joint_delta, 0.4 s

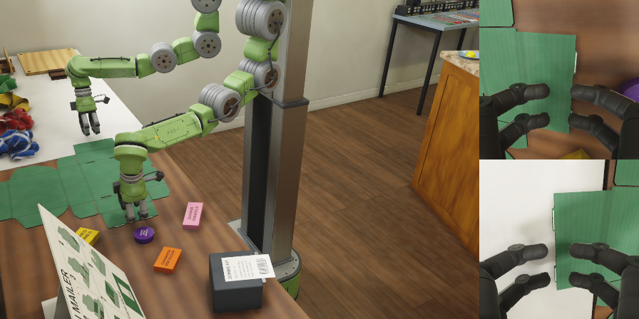R joints 16 -2 62 32 54 -117 -67, 528 -265 29, 0 26 -97, -1 97 26, 21, tips 18 -19 131, 18 18 130, -18 18 130, -18 -18 131. L joints 18 -1 63 29 53 -116 -69, 527 275 28, 0 -26 -97, 0 97 -26, 20, tips 18 18 131, 18 -18 130, -18 -18 130, -18 18 131. Torso joints 738. Base. Camera 755 1310 800, -42 -76 -50, -88 47 3

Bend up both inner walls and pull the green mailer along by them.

R491502479503486526491499t500500500i500500500m500500500r500500500 L507514470498487521478501t500500500i500501499m500501499r500500500 B500500500
